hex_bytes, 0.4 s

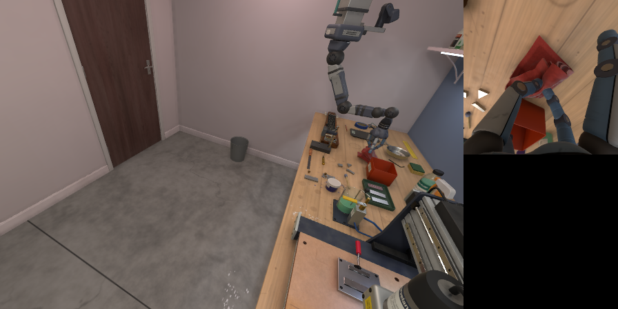R 1030 608 1139, 0 100 0, 79 0 -62, 4, tips 0 -6 148, 106 0 136, 0 14 148, -106 0 136. Base. Camera 1503, 5 56 83, 100 -10 0

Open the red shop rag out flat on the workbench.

80078F8E5800800800FFF8007EF8048218007ED80080D8007E28007E1800800800
